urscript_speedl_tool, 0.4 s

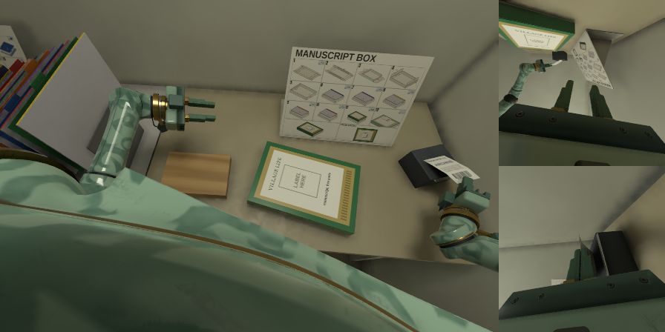R 613 554 230, 61 14 78, 6 97 -23, 0. L -112 474 418, 94 29 15, -9 -22 97, 32. Base. Camera 1477, 0 89 45, 100 0 0

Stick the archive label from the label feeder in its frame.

speedl(in_tool([0.010, -0.043, -0.024, 0.00, 0.00, 0.00]), a=5) # right
rq_move(255) # right
speedl(in_tool([0.000, 0.000, 0.000, 0.00, 0.00, 0.00]), a=5) # left
rq_move(180) # left
set_base([0.000, 0.000, 0.000])
